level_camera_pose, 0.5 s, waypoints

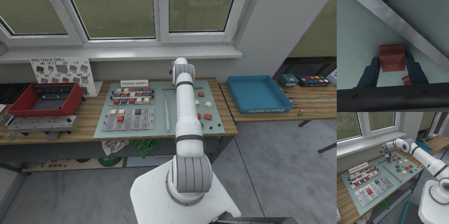R 98 763 811, 15 98 -15, 69 1 73, 43. Base. Head -27 52. Camera 793, 0 79 62, 100 0 0
R524691453515598485569501573043 B500500500 E500500

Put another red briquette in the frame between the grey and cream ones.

R524686452515598485569500573031
